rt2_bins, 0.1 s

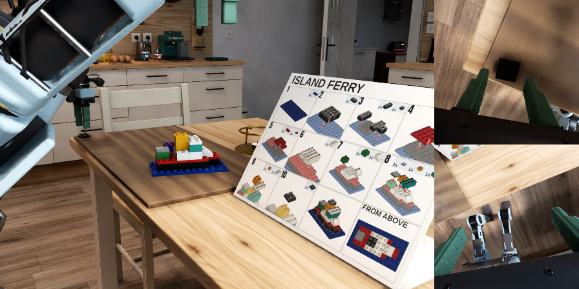R 419 -199 371, 0 0 -100, 0 -100 0, 110. L 258 637 58, 1 0 -100, 37 -93 0, 46. Base. Camera 190 -823 341, 34 91 -25, 94 -35 0

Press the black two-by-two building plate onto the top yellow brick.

0 128 128 128 128 128 128 0 128 128 121 128 128 127 149 128 128 128
